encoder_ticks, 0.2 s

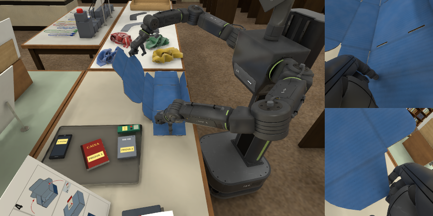R joints 115 58 -115 85 99 -51 6, 609 -324 156, 1 0 -100, 94 33 1, 30, tips 13 10 91, 13 70 92, 6 36 62, -9 34 56, -18 33 50. L joints 96 43 -112 92 116 -37 -35, 544 113 13, 1 -2 -100, -35 94 -2, 53, tips 12 7 104, 12 -80 106, 5 -37 54, -8 -35 49, -18 -34 44. Torso joints 566. Base. Camera 689 704 642, -16 -74 -65, -98 21 1
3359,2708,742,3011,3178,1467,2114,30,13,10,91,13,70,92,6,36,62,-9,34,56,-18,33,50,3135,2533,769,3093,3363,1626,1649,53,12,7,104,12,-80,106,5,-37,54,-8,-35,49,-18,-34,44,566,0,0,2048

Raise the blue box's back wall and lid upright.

3422,2786,765,3136,3188,1380,2104,30,13,10,90,13,68,91,6,36,62,-9,34,55,-18,33,50,3110,2534,771,3084,3367,1639,1628,38,13,-5,106,13,-73,107,5,-37,54,-8,-35,48,-18,-34,44,565,0,0,2048
